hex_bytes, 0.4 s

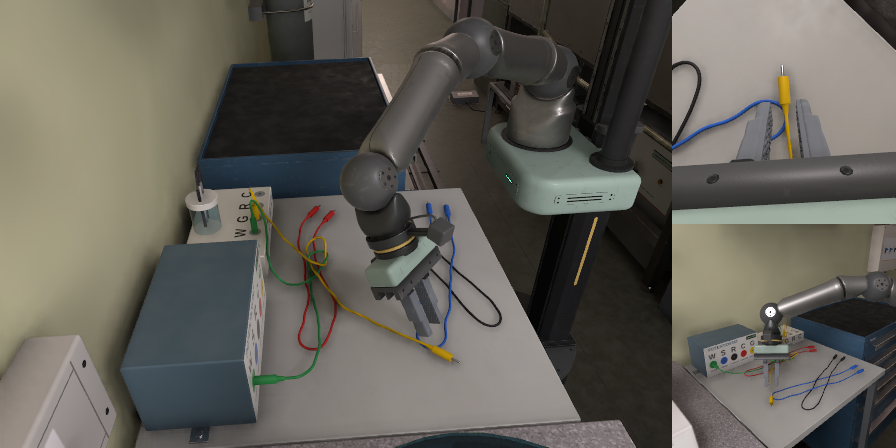R 115 531 510, 37 88 -29, -61 0 -79, 21. Camera 587, -2 57 82, 100 3 0

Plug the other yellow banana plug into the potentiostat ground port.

81B8059468017E7802CFC
